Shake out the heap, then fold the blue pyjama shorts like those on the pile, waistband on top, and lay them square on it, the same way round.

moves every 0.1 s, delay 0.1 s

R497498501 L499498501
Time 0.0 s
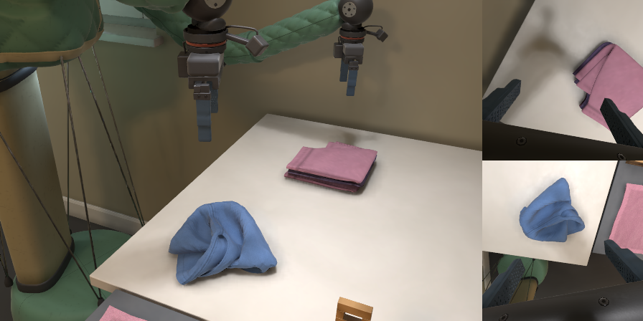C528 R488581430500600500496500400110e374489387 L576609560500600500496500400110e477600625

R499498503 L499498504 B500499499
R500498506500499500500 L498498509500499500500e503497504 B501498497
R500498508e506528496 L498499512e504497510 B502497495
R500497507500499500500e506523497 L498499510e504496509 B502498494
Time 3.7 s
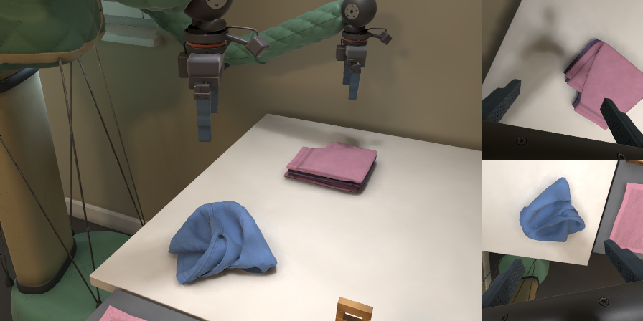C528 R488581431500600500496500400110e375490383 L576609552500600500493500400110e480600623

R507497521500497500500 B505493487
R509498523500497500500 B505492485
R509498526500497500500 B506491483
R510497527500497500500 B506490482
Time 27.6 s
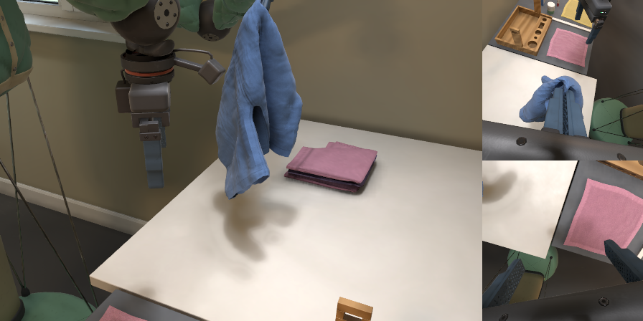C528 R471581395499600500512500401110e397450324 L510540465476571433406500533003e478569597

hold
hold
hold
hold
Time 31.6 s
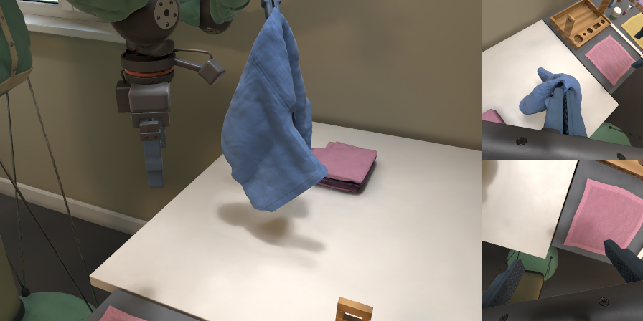C528 R471581395499600500512500401110e397450324 L517543464515579440404498474003e479565600

L504501501504482501500
L504502501503482501500
L503502501503482502500
L503500501502483503500
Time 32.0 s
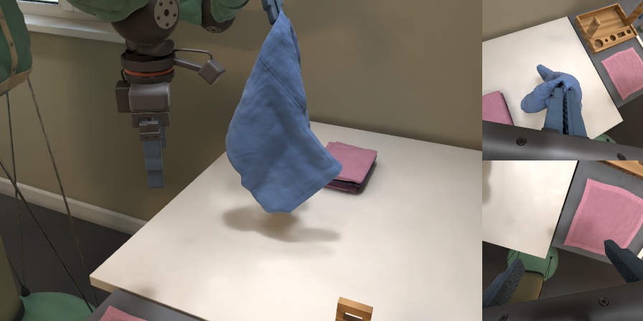C528 R471581395499600500512500401110e397450325 L519544464528582450414499450003e481563598

L503500501502482503500
L503501501502482503500
L502501501502482503500
L502501501502482504500
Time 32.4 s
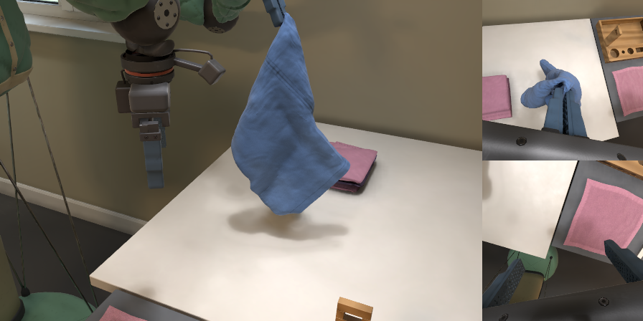C528 R471581395499600500512500401110e397450325 L521545464536585461429498430003e483562593

L502501502502482503500
L502501502502483503500e508489490
L502501502502482503500e510479495
L502500503502482504500e510475498
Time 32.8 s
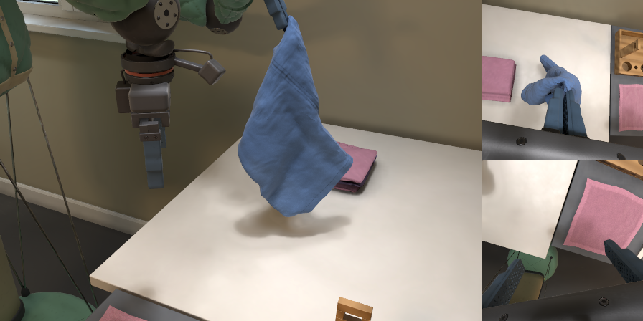C528 R471581395499600500512500401110e397450325 L522547465540587473449497414003e486561588

L501501502502483504500e510475496
L501501502502483503500e510475495
L501501502502482503500e510475493
L501500502502482504500e509476493
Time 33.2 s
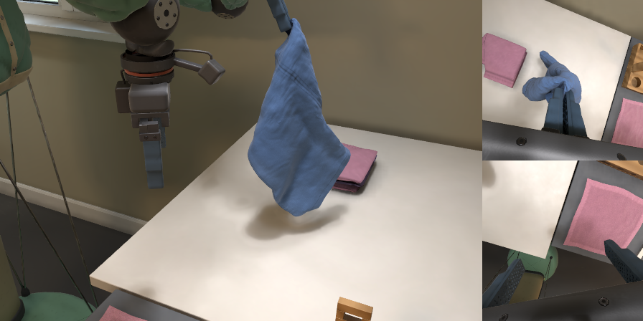C528 R471581395499600500512500401110e397450324 L523548465541590486472498404003e490549587

L500500502501482504500e508476492
L500500502501483503500e507479493
L500499502501490502500
hold
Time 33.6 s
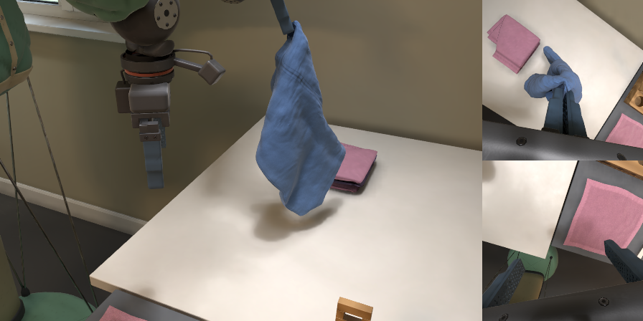C528 R471581395499600500512500401110e397450324 L524549466538592498498499400003e493539585

hold
hold
hold
hold
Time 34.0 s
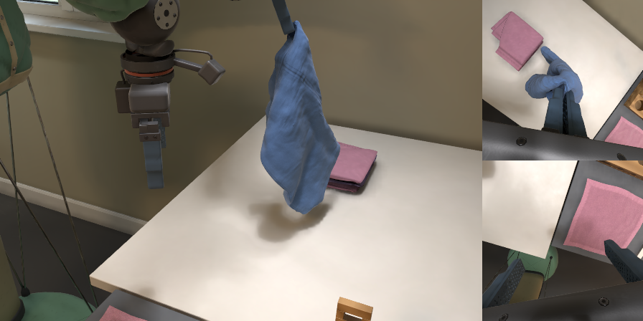C528 R471581395499600500512500401110e397450325 L524549466537593500500500400003e494538585

L498499502
hold
L499498501500499500500
hold
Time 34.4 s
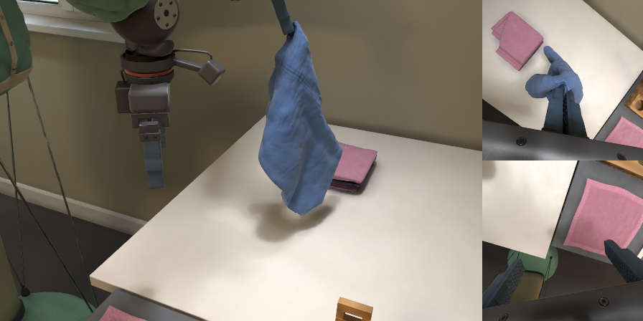C528 R471581395499600500512500401110e397450324 L524549466537593500500500400003e494538585

L499498501
hold
hold
hold
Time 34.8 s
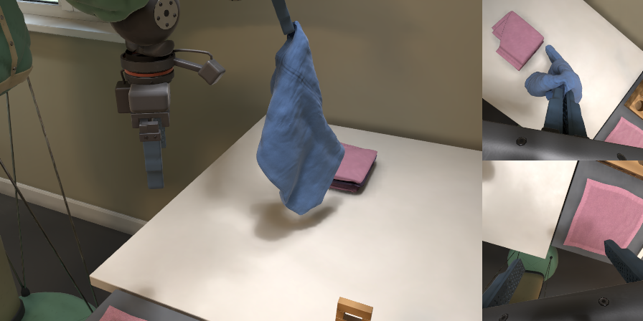C528 R471581395499600500512500401110e397450324 L524549466537593500501500400003e494538584

hold
hold
hold
hold
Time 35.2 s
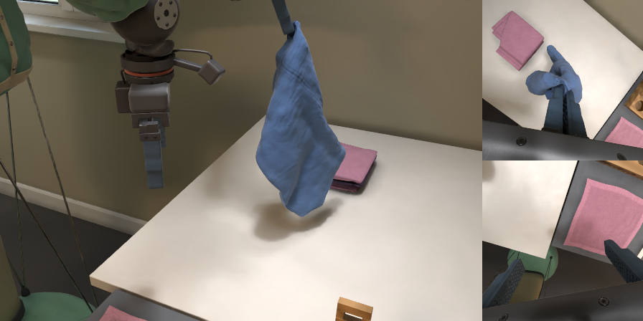C528 R471581395499600500512500401110e397450324 L524549466537593500501500400003e494538584

hold
hold
hold
hold
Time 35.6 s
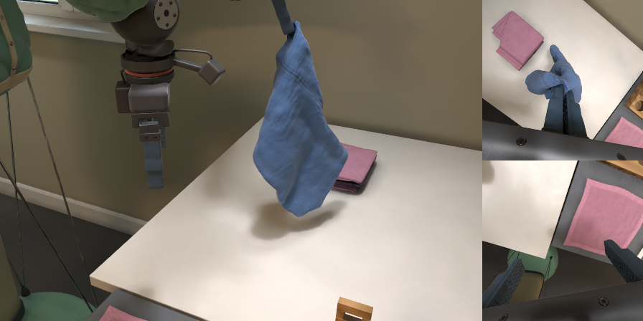C528 R471581395499600500512500401110e397450324 L524549466537593500501500400003e494538584

L504498498497494499500e502492499
L510498495494489499500e503485501
L514497494492486499500e503482501
L514498494491485500500e503485499
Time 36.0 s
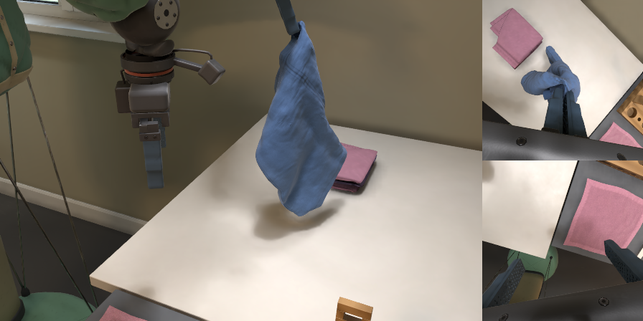C528 R471581395499600500512500401110e397450324 L527549464538593499511495401003e494534585

L514498494491485500500e503492495
L514499494492486499500
L513498493492486499500
L513498494491485499500
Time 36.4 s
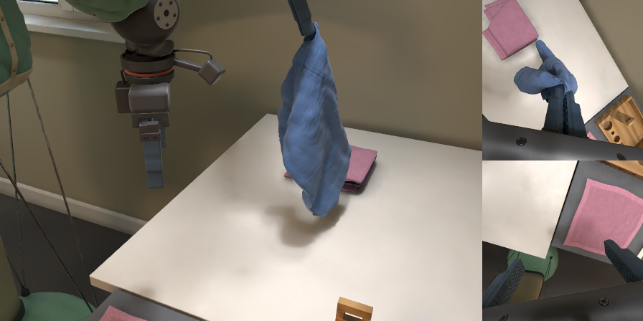C528 R471581395499600500512500401110e397451324 L533549461539592496531483406003e495530584

L514498494491485499500
L514498494492485499500
L514498494492486499500
L513497494492487499500
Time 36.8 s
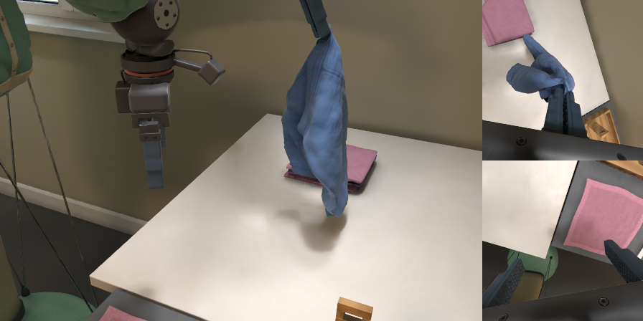C528 R471581395499600500512500401110e397451324 L539549458540591494550473418003e496534581

L508498497495491499500
hold
hold
hold
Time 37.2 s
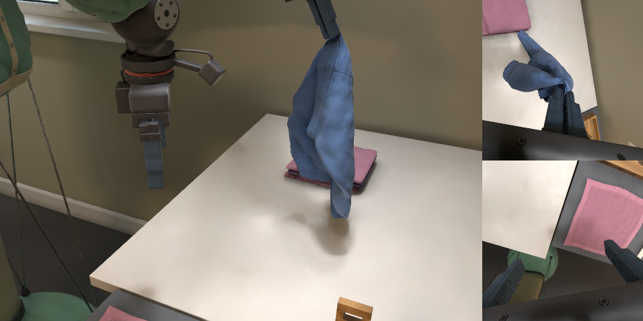C528 R471581395499600500512500401110e397450324 L542549457542591493558468425003e496536579

hold
hold
hold
hold
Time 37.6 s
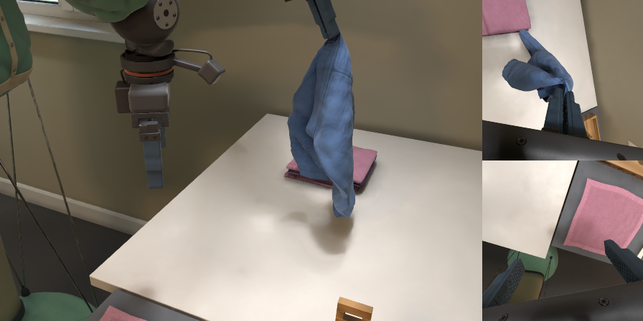C528 R471581395499600500512500401110e397450324 L542549457542591493558468425003e496536579

hold
hold
hold
hold
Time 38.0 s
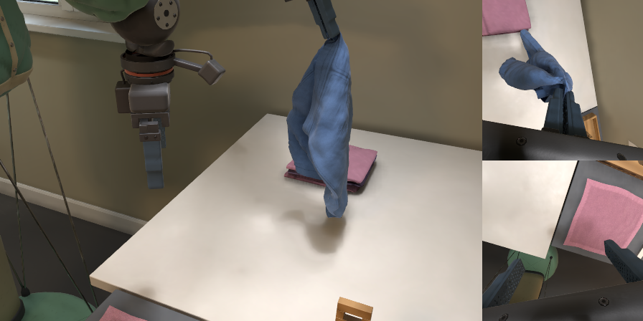C528 R471581395499600500512500401110e397450324 L542549457542591493558468425003e496536579

hold
hold
hold
hold
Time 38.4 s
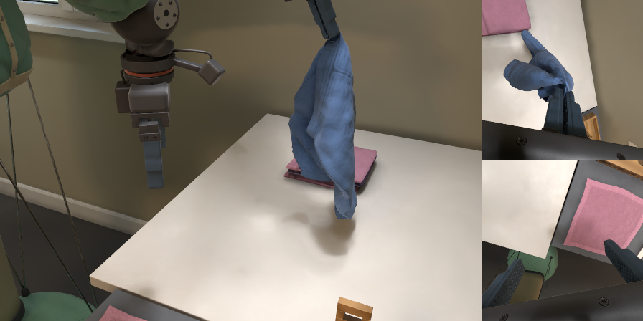C528 R471581395499600500512500401110e397450324 L542549457542591493558468425003e496536579

hold
hold
hold
hold
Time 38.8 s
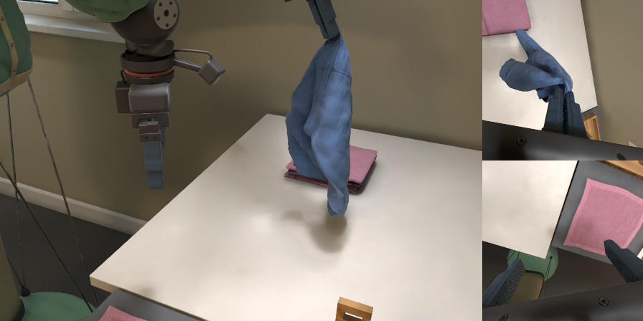C528 R471581395499600500512500401110e397450324 L542549457542591493558468425003e496536579

hold
hold
hold
hold
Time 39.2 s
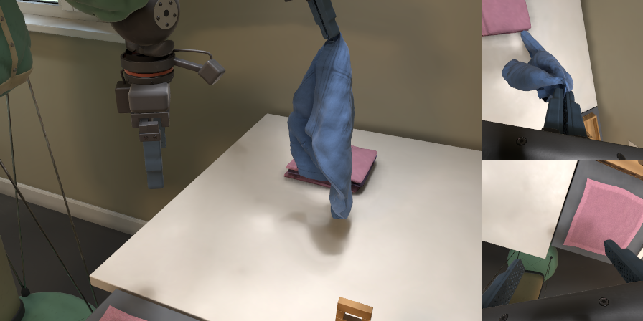C528 R471581395499600500512500401110e397450324 L542549457542591493558468425003e496536579

hold
hold
hold
hold
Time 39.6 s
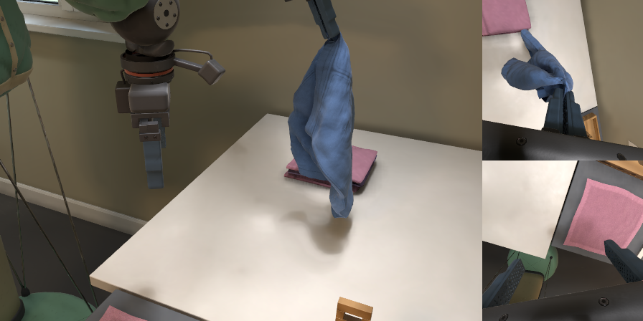C528 R471581395499600500512500401110e397450324 L542549457542591493558468425003e496536579

hold
hold
hold
hold
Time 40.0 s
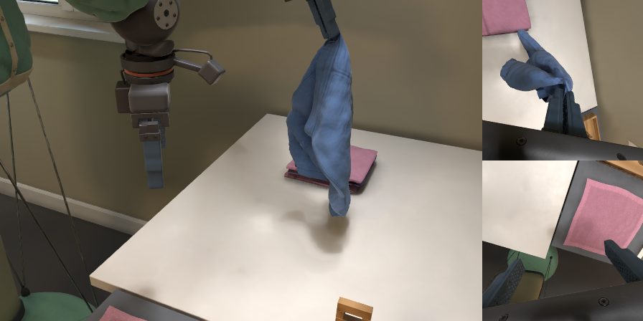C528 R471581395499600500512500401110e397450324 L542549457542591493558468425003e496536579

hold
hold
hold
hold
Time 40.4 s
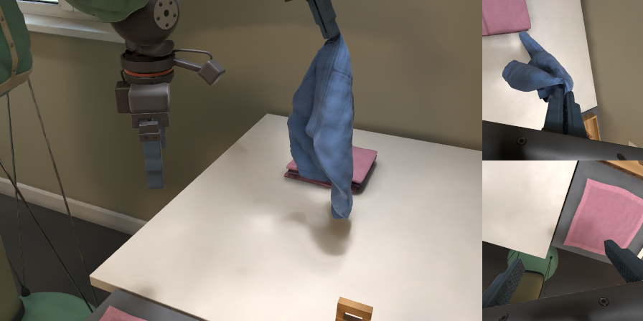C528 R471581395499600500512500401110e397450324 L542549457542591493558468425003e496536579

hold
hold
hold
hold
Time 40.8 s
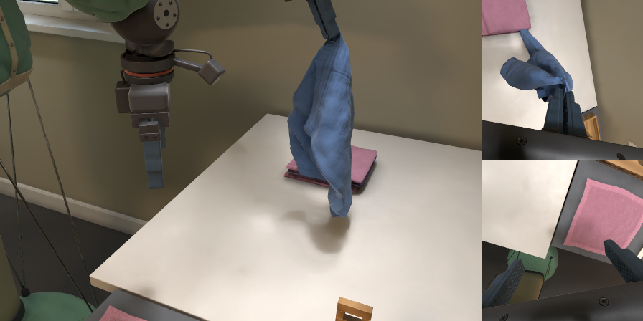C528 R471581395499600500512500401110e397450324 L542549457542591493558468425003e496536579

hold
hold
R499498500500501500500
R498496498501503499500e503502500
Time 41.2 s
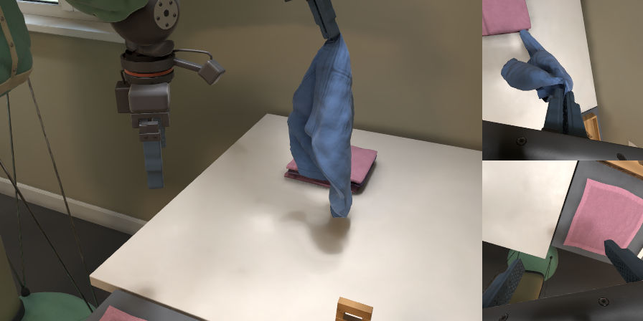C528 R471581395499600500512500401110e397450324 L542549457542591493558468425003e496536579

R498495496502506499500e499501498
R497493494503508499500e495501496
R497493492504510499500e492501495
R497491490505513498500e488500493
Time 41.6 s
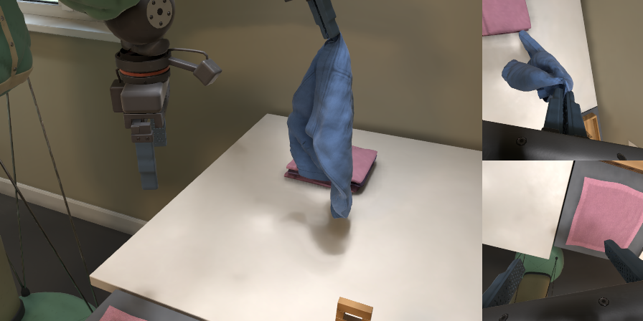C528 R471579393501600504503504400110e394449323 L542549457542591493558468425003e496536579

R497490489506515498500e485500492
R497488487507517497500e482500491
R497487486508519497500e479500490
R497486486509520497500e478501490
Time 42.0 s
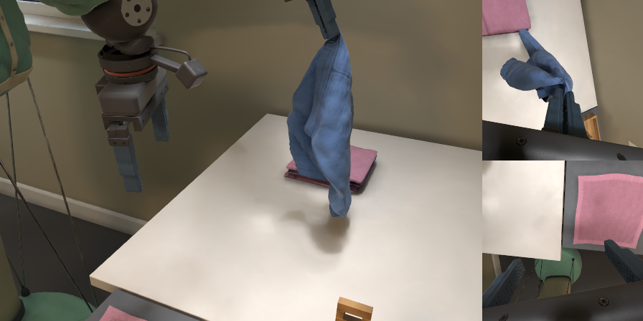C528 R470575387506599512481513403110e384448319 L542549457542591493558468425003e496536579

R497485485510522497500e475502489
R498484485511524497500e473503489
R498482484513526497500e470505488
R498482483515527497500e467507487
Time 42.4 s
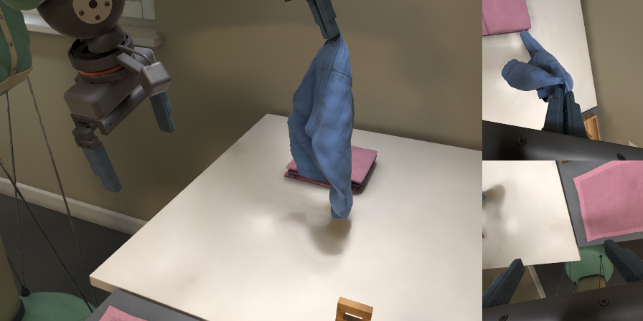C528 R469570381516596524452529417110e370447314 L542549457542591493558468425003e496536579

R498481483516528497500e467509487
R499481483517528497500e467512487
R500480483518528497500e467514488
R501479483520530497500e465518487
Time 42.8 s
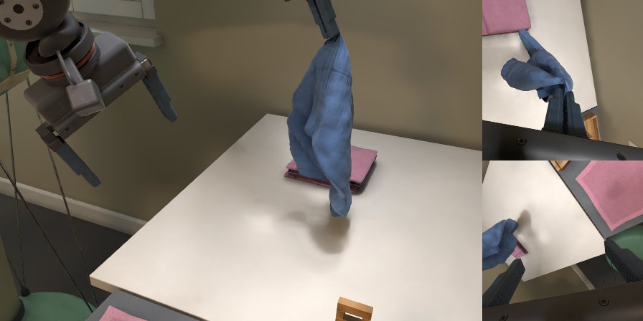C528 R469562373532587537426548452110e353449309 L542549457542591493558468425003e496536579

R501479483522530497500e466521487
R500480483523529497500e467523488
R501481482524528497500
R502482482525528497500
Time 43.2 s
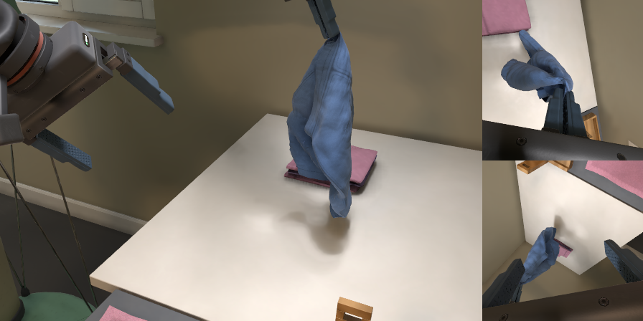C528 R470554365553572544419558503110e335456305 L542549457542591493558468425003e496536579

R502483483526527498500
R502484484527526498500
R502485484528525498500
R501487484528523499500
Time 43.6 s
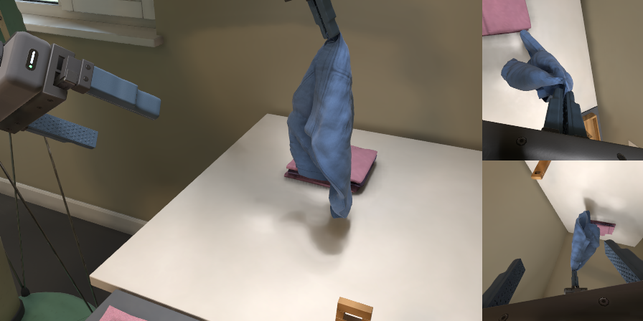C528 R471548357573553544432549554110e320468301 L542549457542591493558468425003e496536579

R501489484529522499500
R501490486528521499500
R501492487527519499500
R501494489527517499500
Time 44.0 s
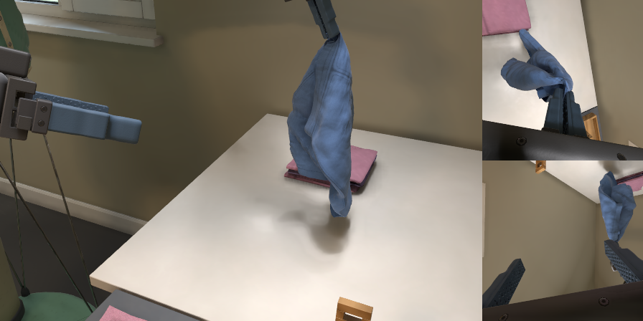C528 R473544350586535537455519587110e310482298 L542549457542591493558468425003e496536580

R502497491527516499500
R502498492526515500500
R501500493524513500500e500528496
R501501495523512500500e503529497
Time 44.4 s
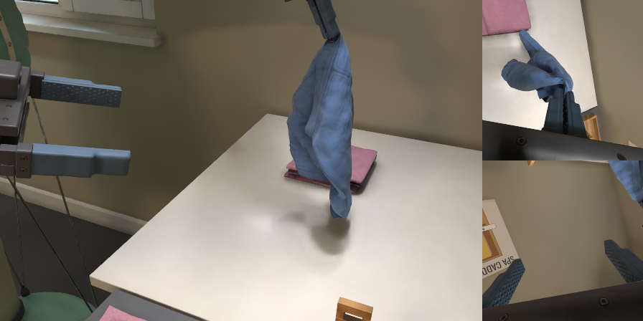C528 R475544346593523528476483596110e306496296 L542549457542591493558468425003e496536580

R502502497522511500500
R502503497520509501500
R501502498518508500500
R501502499516507500500
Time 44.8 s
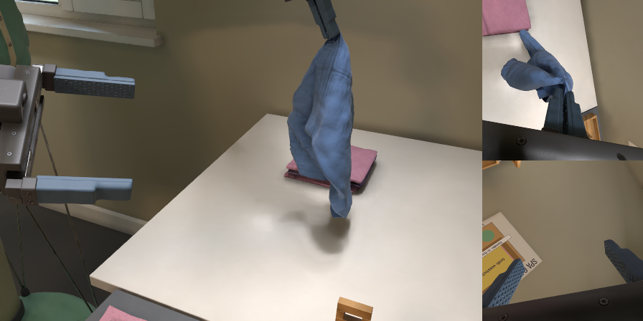C528 R477545345597516520489455589110e306505296 L542549457542591493558468425003e496536580

R501502501514506500500
R500502501512505500500
R499502501510504500500
R499501501508503500500
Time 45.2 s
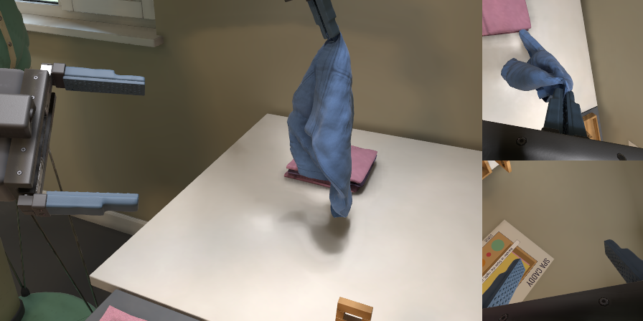C528 R479547345598513514497437577110e308514295 L542549457542591493558468425003e496536579

R499500501505502500500
R498500501503501500500
R497499501
hold
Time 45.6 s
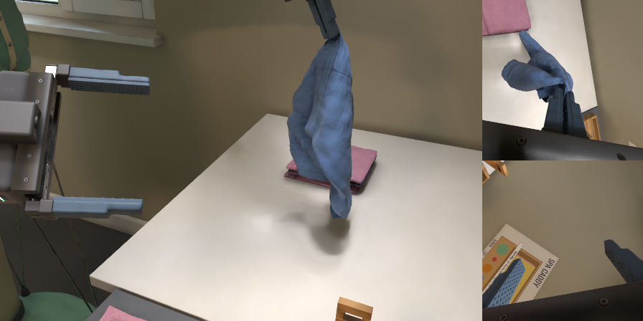C528 R480547345598512513499433574110e308517295 L542549457542591493558468425003e496536579

hold
hold
R497499500501501500500
R498500500503502500500
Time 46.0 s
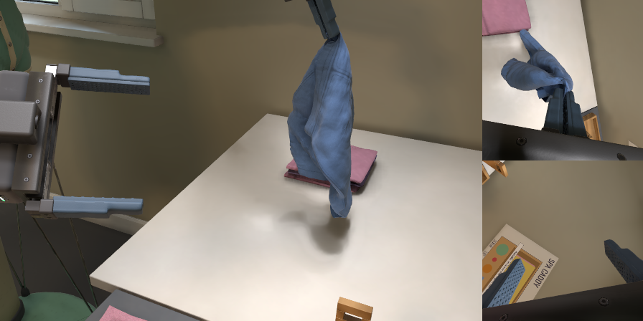C528 R480547345598512513499433574110e308517295 L542549457542591493558468425003e496536579

R499501501507502500500e506515500
R501503502511504501500
R504504503514505501500
R505508505518506501500e513534501
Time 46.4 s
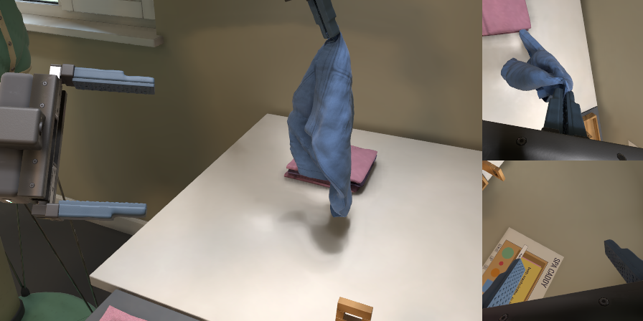C528 R481548345599512510503424565110e309519295 L542549457542591493558468425003e496536579

R507509505522507501500e515534501
R508511508525508502500e518537502
R510513511527509503500e523539503
R511515515529509504500e526540504
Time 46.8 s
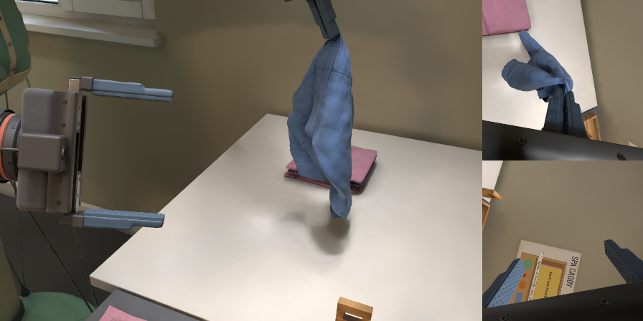C528 R484553348599512503510408537110e314531295 L542549457542591493558468425003e496536579

R513517520531509504500e531540505
R514519525533509505500e534539506
R515519530534510506500e539538507
R515521536534510508500e542537508
